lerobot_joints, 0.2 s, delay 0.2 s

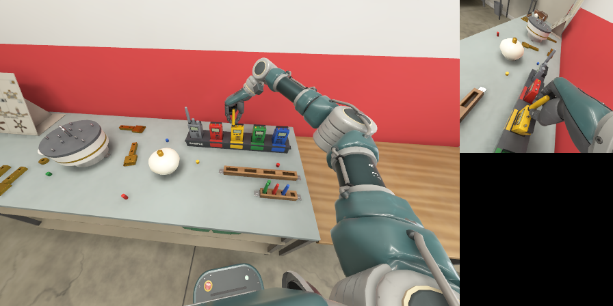R joints 82 31 -75 55 111 -77 -49, 656 -116 955, -14 4 -99, 31 95 -1, 0, tips 15 36 124, 16 59 125, 7 44 72, -10 40 63, -21 39 58. Torso joints 661. Base. Head -9 50. Camera 131 -15 1378, 63 -10 -77, -16 -99 0
{"j1.pos": 82.1, "j2.pos": 31.4, "j3.pos": -74.9, "j4.pos": 54.6, "j5.pos": 111.1, "j6.pos": -77.0, "j7.pos": -49.4, "grip.pos": 0, "thumb_x.pos": 14.5, "thumb_y.pos": 36.1, "thumb_z.pos": 124.4, "index_x.pos": 15.9, "index_y.pos": 58.8, "index_z.pos": 125.5, "middle_x.pos": 6.7, "middle_y.pos": 43.9, "middle_z.pos": 71.8, "ring_x.pos": -9.6, "ring_y.pos": 40.5, "ring_z.pos": 63.4, "little_x.pos": -20.9, "little_y.pos": 39.1, "little_z.pos": 57.8, "t1.pos": 661.4, "forward.pos": 0.0, "left.pos": 0.0, "turn_left.pos": 0.0, "pan.pos": -9.2, "tilt.pos": 50.1}

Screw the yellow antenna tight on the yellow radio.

{"j1.pos": 85.0, "j2.pos": 43.5, "j3.pos": -84.6, "j4.pos": 81.1, "j5.pos": 89.4, "j6.pos": -53.6, "j7.pos": 8.5, "grip.pos": 0, "thumb_x.pos": 17.1, "thumb_y.pos": 51.0, "thumb_z.pos": 119.0, "index_x.pos": 18.5, "index_y.pos": 43.4, "index_z.pos": 120.0, "middle_x.pos": 6.7, "middle_y.pos": 44.0, "middle_z.pos": 67.1, "ring_x.pos": -9.6, "ring_y.pos": 40.4, "ring_z.pos": 59.2, "little_x.pos": -20.3, "little_y.pos": 39.1, "little_z.pos": 54.1, "t1.pos": 659.6, "forward.pos": 0.0, "left.pos": 0.0, "turn_left.pos": 0.0, "pan.pos": -9.2, "tilt.pos": 50.1}
